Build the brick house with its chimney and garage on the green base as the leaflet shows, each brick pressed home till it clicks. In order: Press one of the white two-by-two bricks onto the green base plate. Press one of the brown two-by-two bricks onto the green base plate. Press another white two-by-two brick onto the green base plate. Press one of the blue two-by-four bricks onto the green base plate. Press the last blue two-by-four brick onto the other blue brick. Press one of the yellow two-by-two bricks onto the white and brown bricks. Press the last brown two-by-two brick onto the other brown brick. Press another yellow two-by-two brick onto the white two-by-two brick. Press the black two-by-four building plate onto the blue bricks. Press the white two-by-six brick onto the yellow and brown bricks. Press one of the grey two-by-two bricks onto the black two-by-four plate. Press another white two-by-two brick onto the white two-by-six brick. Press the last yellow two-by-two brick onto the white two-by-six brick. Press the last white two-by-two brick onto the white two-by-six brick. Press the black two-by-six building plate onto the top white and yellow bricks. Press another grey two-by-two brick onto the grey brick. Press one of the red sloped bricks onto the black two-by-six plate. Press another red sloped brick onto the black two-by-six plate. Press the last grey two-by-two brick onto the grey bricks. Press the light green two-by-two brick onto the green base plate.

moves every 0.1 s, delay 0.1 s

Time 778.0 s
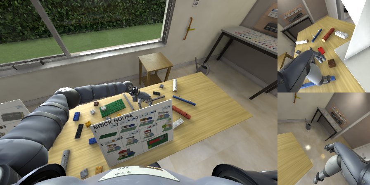C551 R669556339500600500572500569096t515488623i521606624m504606625r487607622l472604602e619509248 L509664344506597477403500476054t515488624i524419625m506419625r490460566l479461559e421589310 E500552

L515502491499511500500
L511503493499508500500
L507504495499505500500
L503505498499503500500
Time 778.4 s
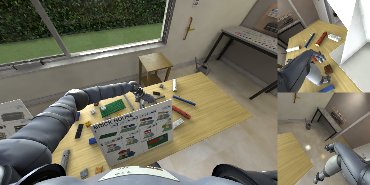C551 R669556339500600500572500569096t515488623i521606624m504606625r487607622l472604602e619509248 L514665341503597475401500488054t515488624i524419625m506419625r490460566l479461559e427591310 E500552

L501505499
L499504500
L500502500
hold
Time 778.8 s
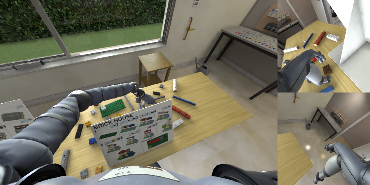C551 R669556339500600500572500569096t515488623i521606624m504606625r487607622l472604602e619509248 L514667341503597474401500490054t515488624i524419625m506419625r490460566l479461559e429593310 E500552

hold
hold
L500506500t500491500i500509500m500508500
L500511500t500488500i500512500m500512500
L500512500t500488500i500512500m500512500
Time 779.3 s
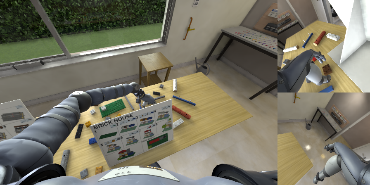C551 R669556339500600500572500569096t515488623i521606624m504606625r487607622l472604602e619509248 L514669341503597474401500489046t515484624i524423626m506423625r490460566l479461559e430594309 E500552

L501510500t500489500i500512500m500512500
L500505500501500500500t500491500i500506500m500505500
Lt500500499i499501500m500499500
L499502499t501482495i498508497m500506497r500500499l500499499
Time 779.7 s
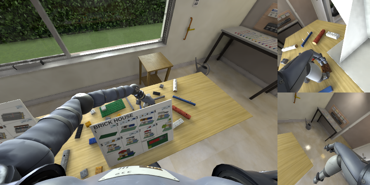C551 R669556339500600500572500569096t515488623i521606624m504606625r487607622l472604602e619509248 L515672341503597475401500490028t515476625i525433626m506433626r490460566l479461559e432596308 E500552

Lt503466487i497517494m499516493r500500497l500500498
Lt505456479i497524491m499522490l501500497
Li497523491r500500497l501500497
L500500500t505456478i497524491m499522490r500500497
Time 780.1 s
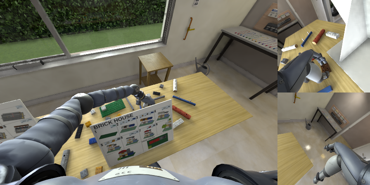C551 R669556339500600500572500569096t515488623i521606624m504606625r487607622l472604602e619509248 L515672341503597475401500489025t515474624i524434625m507434625r490460563l479461557e431596308 E500552

Lr500500497l500500498
L500499500r500500497l500500498
L500495500t505458480r500500497l500500498
L499489500t506460481i495522492m496522490l500499498e496491505
